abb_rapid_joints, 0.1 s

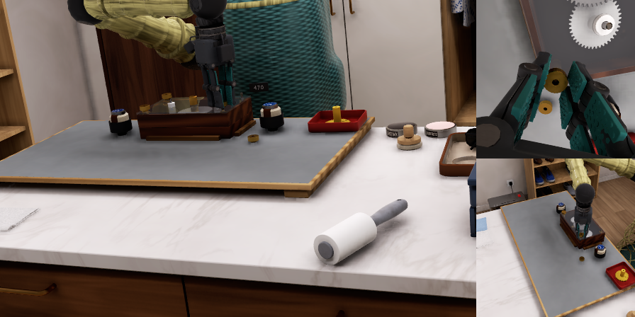R joints 117 20 77 87 -65 -88 -169, 765 54 127, 1 0 -100, -79 61 0, 22. Torso joints 450. Camera 2530 615 540, -91 -28 -29, -25 96 -13
MoveAbsJ [117.1,19.5,76.5,86.6,-64.7,-87.9,-168.6], vmax, fine, tool0;
g_MoveTo 22.3;
Set_torso [449.6];

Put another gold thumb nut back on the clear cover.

MoveAbsJ [117.5,19.4,75.5,86.6,-64.2,-87.2,-158.0], vmax, fine, tool0;
g_MoveTo 12.1;
